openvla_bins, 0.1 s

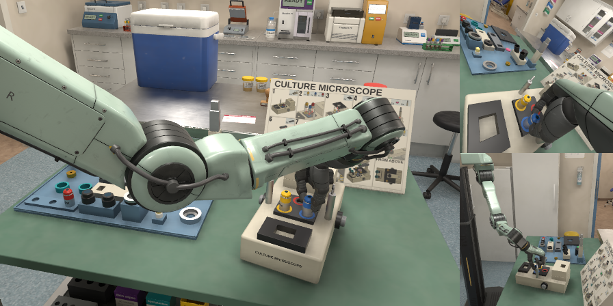R 174 102 787, -2 88 47, -28 -46 84, 7, tips 15 39 149, 25 76 150, 8 53 84, -13 51 74. Camera 561, 3 -89 -45

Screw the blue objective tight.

128 128 128 128 128 128 1 128 128 128 128 128 128 128 128 128 128 128 128
